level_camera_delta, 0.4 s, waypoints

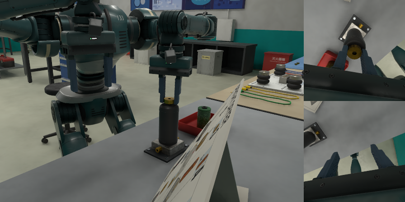R -142 147 577, -1 100 0, -81 -1 -59, 74. L 52 216 681, -1 100 0, -95 -1 33, 31. Base. Camera 381, 0 31 95, 100 -1 0

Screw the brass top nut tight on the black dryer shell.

R500500500 L501500500500500500515 B500500500
